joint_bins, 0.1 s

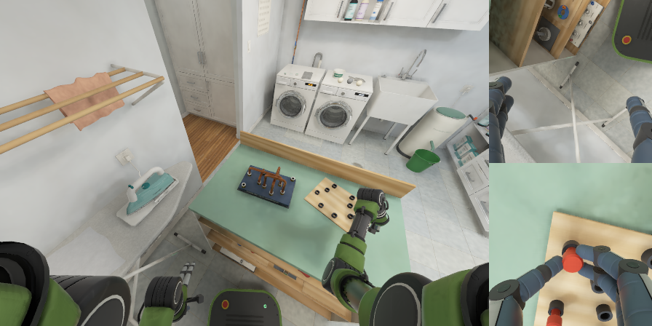R joints 35 16 87 -40 -95 -103, 442 -559 908, 0 0 -100, 46 89 0, 13, tips 0 -15 144, 12 15 146, -12 14 146. L joints 1 -53 141 0 -102 2, 181 224 912, 44 3 -90, -90 -5 -44, 126, tips 0 75 145, 12 -74 147, -12 -74 147. Torso joints 706. Base. Camera 111 2 1711, 68 2 -73, 4 -100 0

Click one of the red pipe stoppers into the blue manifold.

127 129 132 128 124 124 0 128 128 128 128 128 128 128 128 128 128 128 128 128 128 128 255 128 128 128 128 128 128 128 128 128 128 128 128 128
